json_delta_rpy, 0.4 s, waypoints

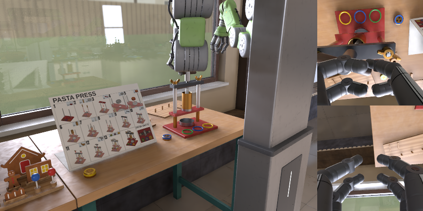R 535 -512 385, 24 -3 -97, 9 100 0, 22, tips 18 -19 146, 18 19 147, -18 19 147, -18 -19 147. L 454 -117 304, -2 0 -100, 18 98 0, 0, tips 1 -2 146, 18 -11 108, -18 -11 108, -18 11 108. Base. Camera -466 766 509, 75 -60 -28, -63 -78 -2

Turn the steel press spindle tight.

{"right": {"position": {"x": 1.1, "y": -1.4, "z": -1.3}, "rotation": {"roll": 0.1, "pitch": 0.0, "yaw": 0.0}, "grip": 0.18, "index": {"index_x": 0.0, "index_y": -0.4, "index_z": -0.1}, "middle": {"middle_x": 0.0, "middle_y": -0.2, "middle_z": 0.0}, "ring": {"ring_x": 0.0, "ring_y": -1.1, "ring_z": -0.2}}, "left": {"position": {"x": 28.5, "y": -61.6, "z": -1.8}, "rotation": {"roll": 0.2, "pitch": -0.2, "yaw": 0.0}, "thumb": {"thumb_x": -0.6, "thumb_y": 3.7, "thumb_z": 1.3}, "index": {"index_x": 0.0, "index_y": -0.4, "index_z": 0.3}, "middle": {"middle_x": 0.0, "middle_y": -0.6, "middle_z": 0.7}, "ring": {"ring_x": 0.0, "ring_y": -0.2, "ring_z": 0.3}}, "base": {"forward": 0.3, "left": -0.1, "turn_left": 0.0}}
